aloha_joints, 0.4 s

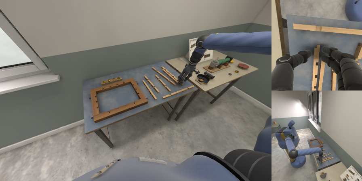R joints 112 59 -125 94 -72 11 14, 763 -534 55, 0 3 -100, -34 94 3, 28, tips 0 -26 176, 15 25 179, -15 25 178. Torso joints 629. Base. Head -5 47. Camera 135 -15 644, 67 -5 -74, -8 -100 -1
[1.947, 1.021, -2.178, 1.633, -1.257, 0.193, 0.238, 0.19, 0.000, -0.026, 0.176, 0.015, 0.025, 0.179, -0.015, 0.025, 0.178, 0.629, 0.000, 0.000, 0.000, -0.085, 0.824]

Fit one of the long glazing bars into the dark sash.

[1.911, 1.027, -2.177, 1.636, -1.228, 0.171, 0.240, 0.19, 0.000, -0.026, 0.176, 0.015, 0.025, 0.179, -0.015, 0.025, 0.179, 0.629, 0.000, 0.000, 0.000, -0.084, 0.824]
